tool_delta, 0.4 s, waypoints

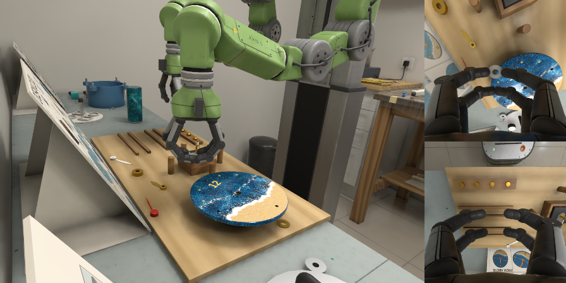R -103 204 874, 0 100 0, 56 0 -83, 27, tips 18 -22 131, 18 21 131, -18 21 131, -18 -21 131. L -24 238 530, 0 100 -1, 98 0 18, 16, tips 18 16 131, 18 -16 131, -18 -6 130, -18 6 130. Base. Camera 340, 2 35 94, 100 -6 0

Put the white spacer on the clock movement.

R500500500500500500499t500500500i500500500m500500500r500500500 L549519500500501434485t500496499i500507496m500505498r500495498 B500500500
